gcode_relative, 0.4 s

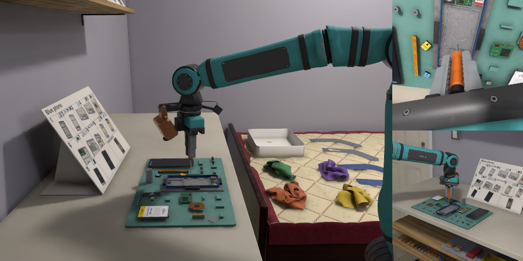R 638 -144 915, 0 -1 -100, -45 89 -1, 15. Base. Camera 538 821 1274, 8 -95 -29, -100 -8 -1

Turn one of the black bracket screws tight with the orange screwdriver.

G91 G1 X-29.0 Y2.0 Z-7.4 A0.1 B0.2 C46.0 S0.5
